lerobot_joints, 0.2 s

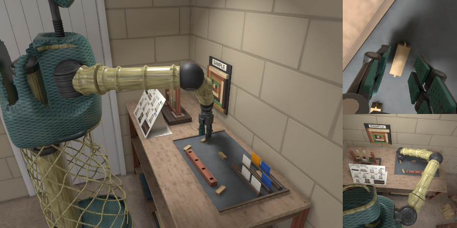R joints 97 31 51 91 -83 -55 33, 783 -160 861, 0 0 -100, 38 -93 0, 40. Torso joints 786. Base. Camera 125 -1334 1670, 31 84 -44, 94 -35 -2
{"j1.pos": 96.7, "j2.pos": 31.1, "j3.pos": 51.4, "j4.pos": 90.6, "j5.pos": -83.3, "j6.pos": -54.9, "j7.pos": 33.2, "grip.pos": 36, "t1.pos": 785.5, "forward.pos": 0.0, "left.pos": 0.0, "turn_left.pos": 0.0}

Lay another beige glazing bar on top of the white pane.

{"j1.pos": 94.9, "j2.pos": 30.7, "j3.pos": 51.1, "j4.pos": 89.7, "j5.pos": -84.5, "j6.pos": -53.6, "j7.pos": 33.7, "grip.pos": 36, "t1.pos": 788.4, "forward.pos": 0.0, "left.pos": 0.0, "turn_left.pos": 0.0}
